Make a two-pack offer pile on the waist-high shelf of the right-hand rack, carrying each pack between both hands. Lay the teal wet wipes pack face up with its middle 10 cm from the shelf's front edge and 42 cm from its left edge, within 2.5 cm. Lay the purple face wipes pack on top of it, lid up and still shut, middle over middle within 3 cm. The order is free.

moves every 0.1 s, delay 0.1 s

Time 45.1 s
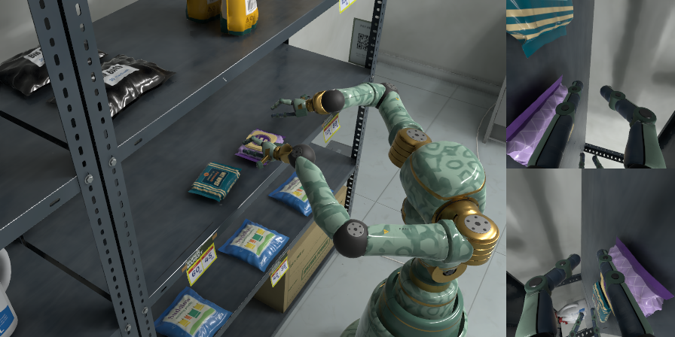C540 R516715576407532517531595494014t500485596i500510604e604720605 L495715533420524554480403514015t500514596i500488604e555717454

L502499499
hold
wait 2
R501498499
R500498499
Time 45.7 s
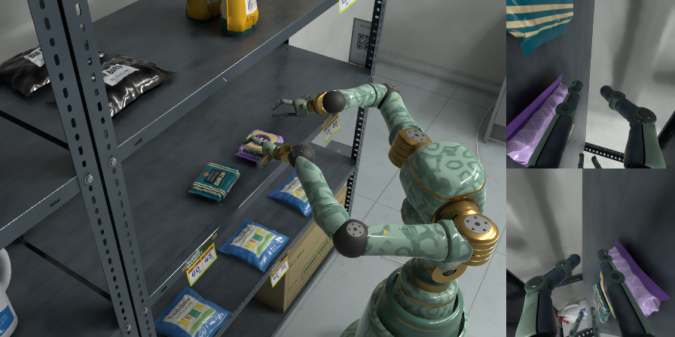C540 R516715576407532517531595494014t500485596i500510604e605720605 L495715534420525555480403514015t500514596i500488604e555718454

hold
hold
hold
R500503500500501501500 L500503500500501500500
R498509500500502502500 L498509501
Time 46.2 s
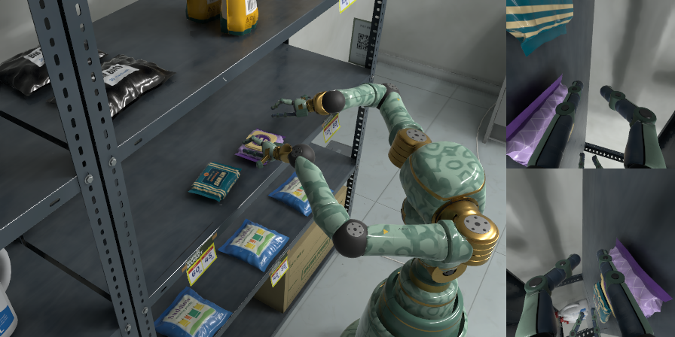C540 R516715576407532517531595494014t500485596i500510604e604720605 L495715534420525555480403514015t500514596i500488604e555718454

R498516500501503502500 L497515501500501500500
R498521500501503502500 L497521501
R499522500500502501500 L499522500
R500520499 L501521500
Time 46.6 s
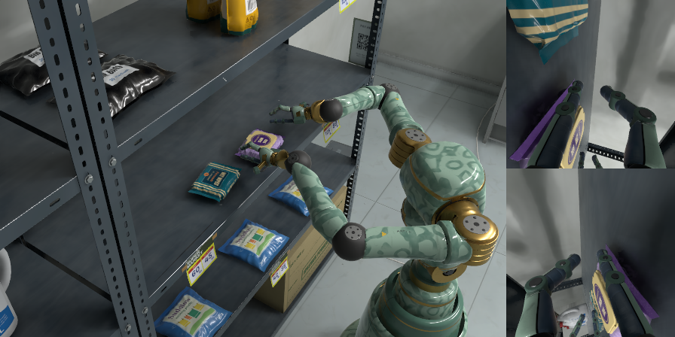C540 R514722577407529521528596494014t500485596i500510604e605720605 L493721534421525556480403514015t500514596i500488604e555722455

R500514497 L503515502
R499508494 L504508504
R498504491 L505503507
R496500489 L506500509
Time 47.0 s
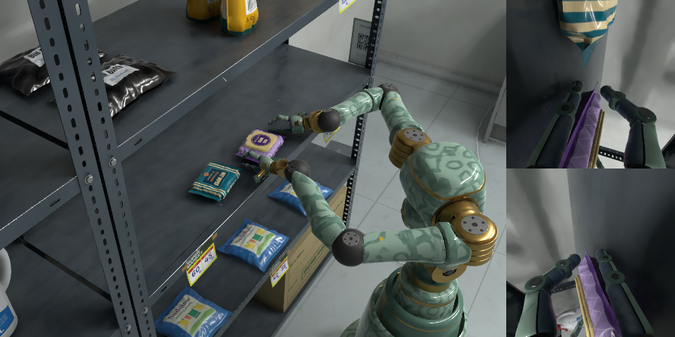C540 R514729576407529522528596493014t500485596i500510604e604720605 L493728536421525556480403514015t500514596i500488604e555727455

R496499488 L507499510
R496498488 L507498510
R497494490 L506494509
R498489492 L506489507
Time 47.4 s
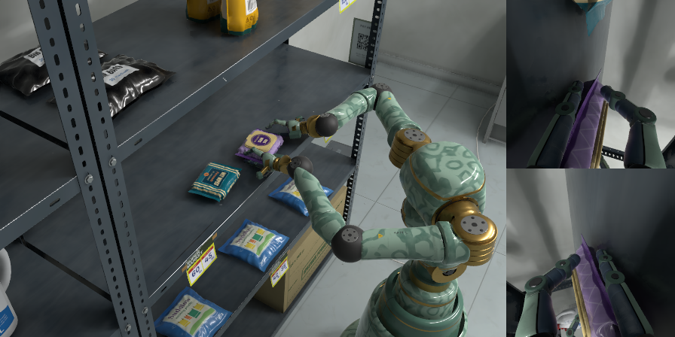C540 R511729571407529522528596493014t500485596i500510604e598720604 L496729540421525556480403514015t500514596i500488604e556727459

R499482494 L505483504
R500477496 L503477502
R501475497 L503475502e500481504
R501476498 L503475501
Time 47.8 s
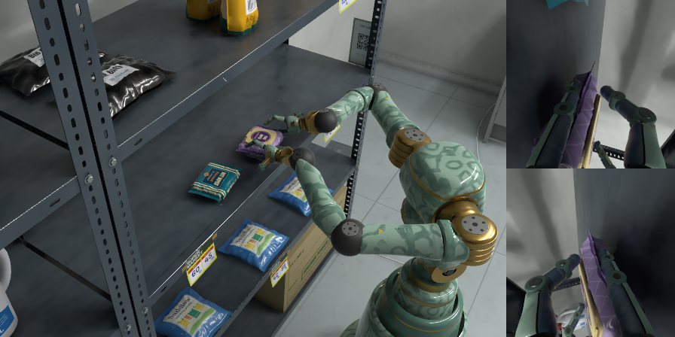C540 R510722569407529522528596493017t500485596i500513604e595719603 L496722542421525556480403514018t500514596i500486604e555723461

R501481498 L502480500
R501487498 L502487500
R501493498 L503493500
hold
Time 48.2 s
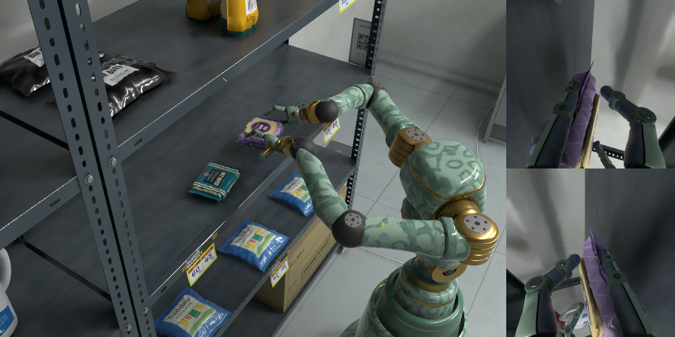C540 R510715569407529522528596493017t500485596i500513604e593718603 L497715542421525556480403514018t500514596i500485604e555718461

hold
hold
hold
hold
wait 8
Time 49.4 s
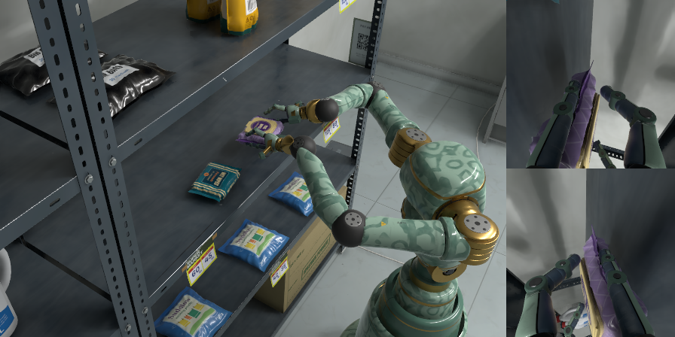C540 R510714569407529522528596493017t500485596i500513604e593718603 L497714542421525556480403514018t500514596i500485604e555717461

hold
hold
hold
hold
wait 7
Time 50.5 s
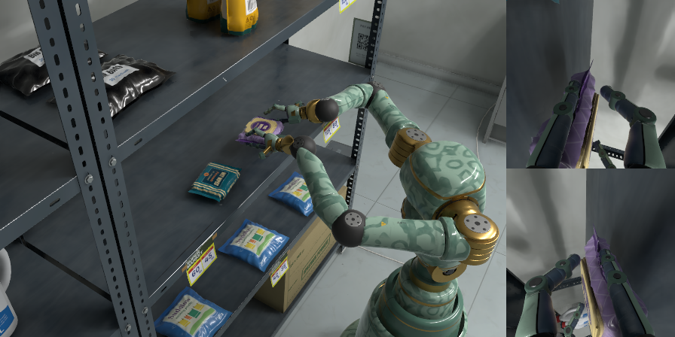C540 R510714569407529522528596493017t500485596i500513604e593718603 L497714542421525556480403514018t500514596i500485604e555717461

hold
hold
hold
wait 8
R497498493 L498498496
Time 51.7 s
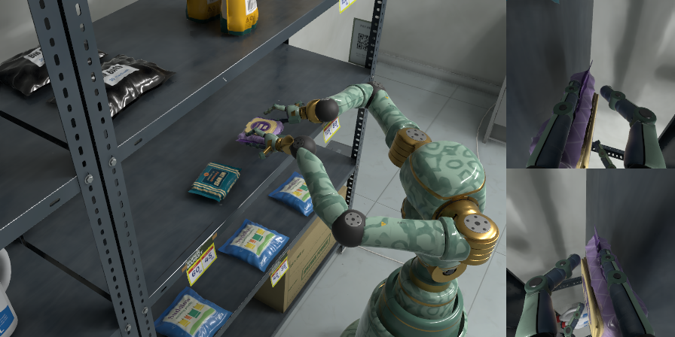C540 R510714569407529522528596493017t500485596i500513604e593718603 L497714542421525556480403514018t500514596i500485604e555717461

R492498487 L493498489
R485499479 L487498480
R480499472 L482499473
R476499466500499500500 L478499468501499500500
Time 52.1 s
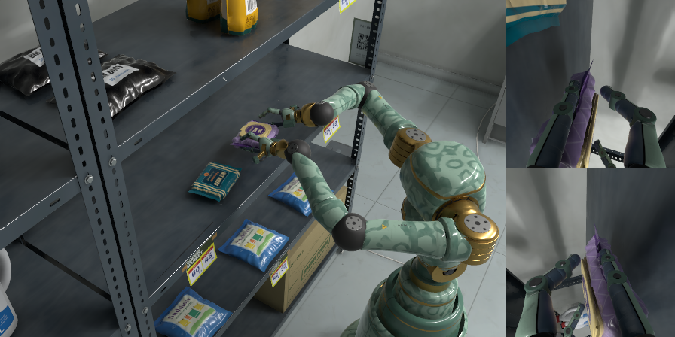C540 R505714563407529522528596493017t500485596i500513604e586716601 L492714536421525556480403514018t500514596i500485604e555717458

R474498464 L476498466
R474498464500499501500 L476498466500499500500
R474499464500498500500 L476498466500499501500
R474499464e468487472 L476498466500499501500e499499496
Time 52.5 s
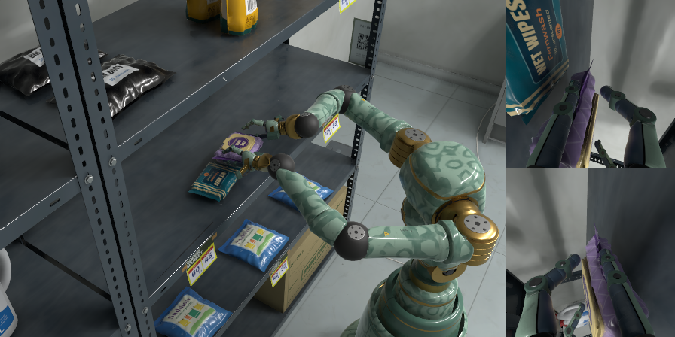C540 R493714548406529521528596494017t500485596i500513604e569714593 L480714522420525555479403514018t500514596i500485604e555717451

R475499465e471486471 L476498466e501494496
R478500468500499501500 L479500469501499500500e501494498
R481504472 L483503474e500500502
R487508481 L490508483e499504503
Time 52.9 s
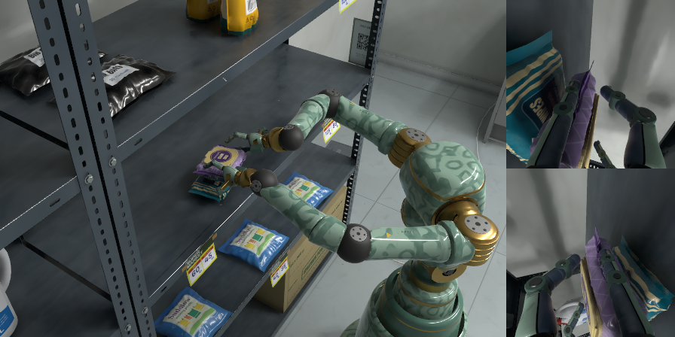C540 R482715535406529519528596495017t500485596i500513604e556710581 L469715508419525554479403513018t500514596i500485604e555715448

R494512489 L496511491
R498511494 L500510497
R500507497 L502507500
R501503498
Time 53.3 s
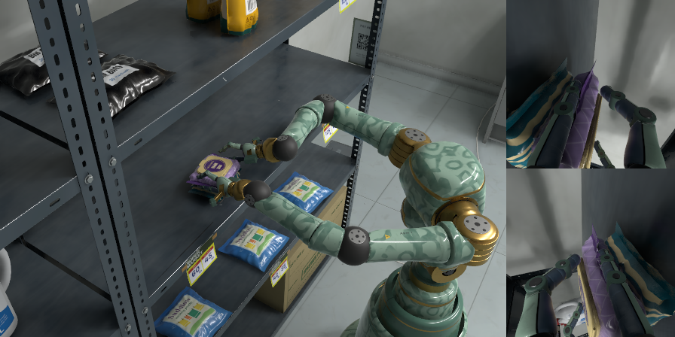C540 R479720531406529519528596495015t500485596i500511604e553712577 L466720504419525554479403513017t500514596i500486604e555717448

hold
hold
hold
L504499501
hold
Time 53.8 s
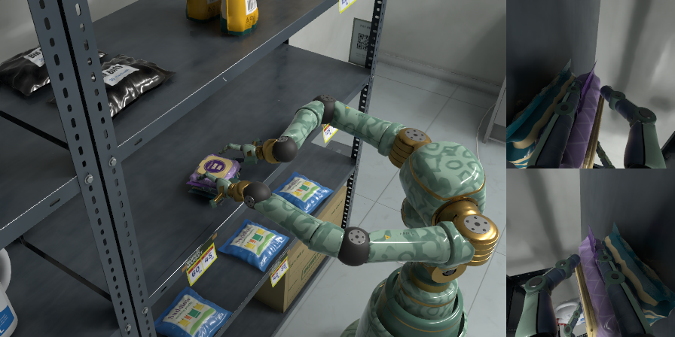C540 R479720531406529519528596495014t500485596i500510604e553712577 L466720504419525554479403513016t500514596i500487604e555718448

L503499500
hold
hold
hold
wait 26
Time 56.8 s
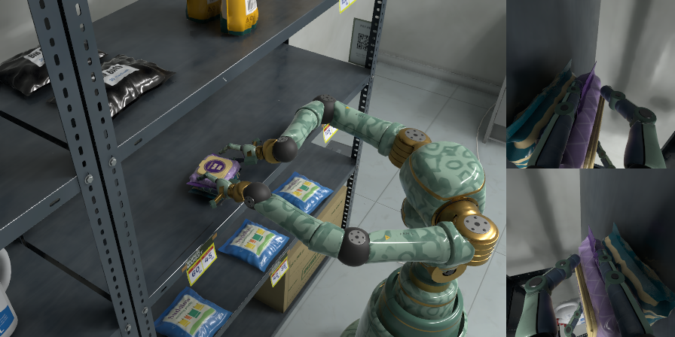C540 R479720531406529519528596495014t500485596i500510604e553712577 L466720504419525554479403513016t500514596i500487604e555718448

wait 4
R501499499
R502499501 L502499498
R504499504 L501499495
R506499509 L499498490
R508499514 L497497485
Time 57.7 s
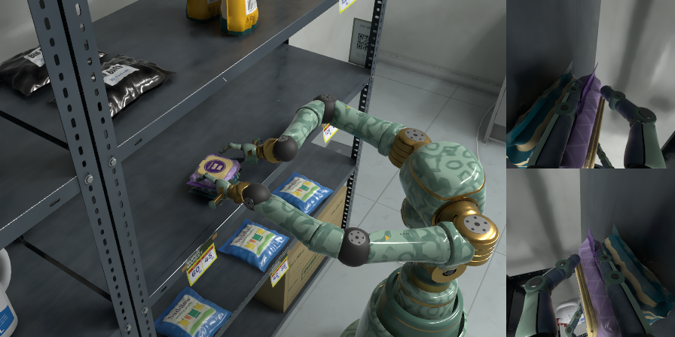C540 R480720532406529519528596495014t500485596i500510604e553713578 L466721503419525554479403513016t500514596i500487604e555718448

R512494516 L499494480
R517488515 L503488476
R524478513 L508478472
R530470512 L513470469
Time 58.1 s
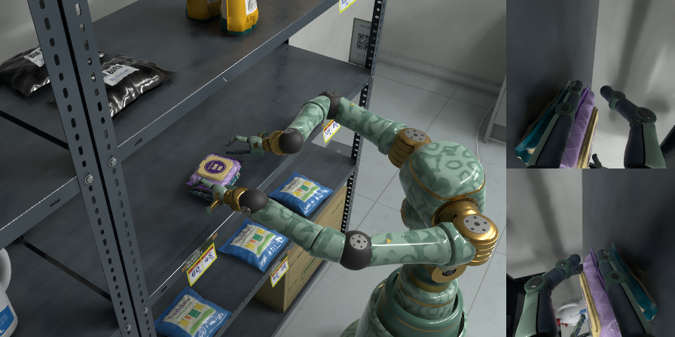C540 R485718539406529519528596495014t500485596i500510604e558713584 L464718495419525554479403513015t500514596i500488604e556717444

R533466511 L516466469
R532467509 L517467471
R524475507 L513475478
R515483504 L508484485
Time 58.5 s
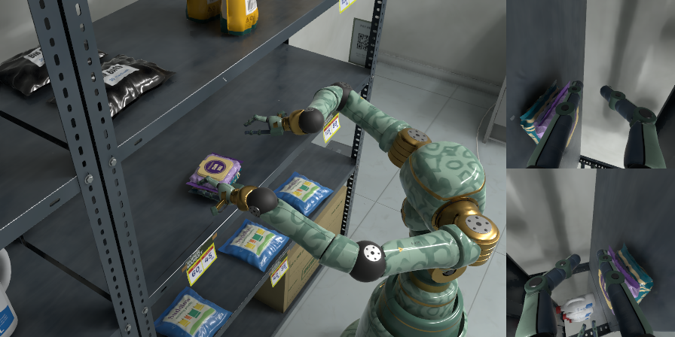C540 R498705543406529519528596494014t500485596i500510604e566709590 L469704482419524554479403513015t500514596i500488604e559712432

R508491502 L505492493
L503497498
hold
hold
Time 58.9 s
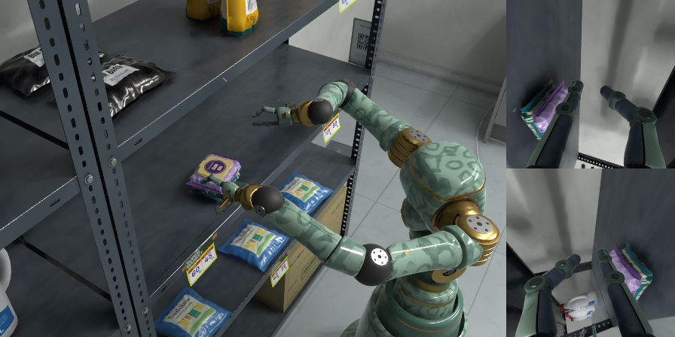C540 R502700545406529519528596495014t500485596i500510604e568708591 L471700478419525554479403513015t500514596i500488604e560710429

hold
hold
hold
L502499499
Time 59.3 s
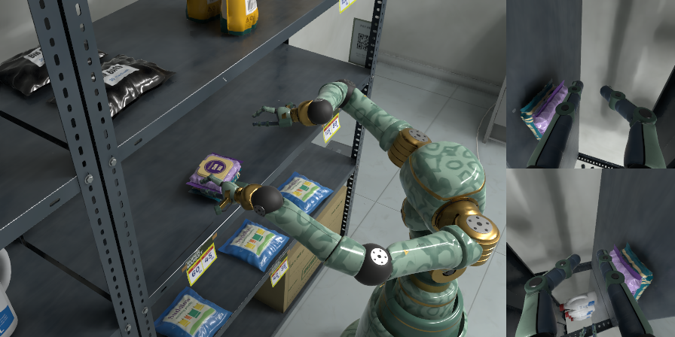C540 R502700545406529519528596494014t500485596i500510604e568708591 L471700478419524554479403513015t500514596i500488604e560710429

hold
hold
hold
hold
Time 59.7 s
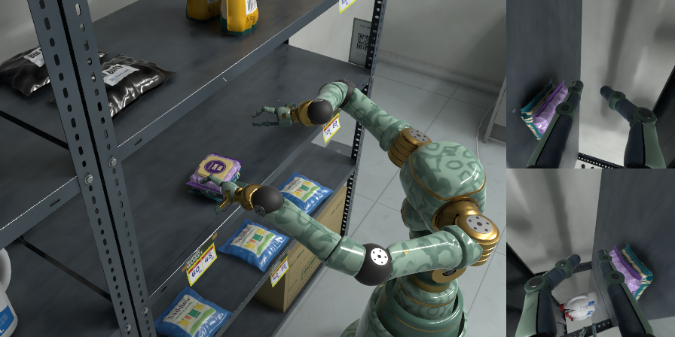C540 R502700545406529519528596494014t500485596i500510604e568708591 L471700478419525554479403513015t500514596i500488604e560710429

done
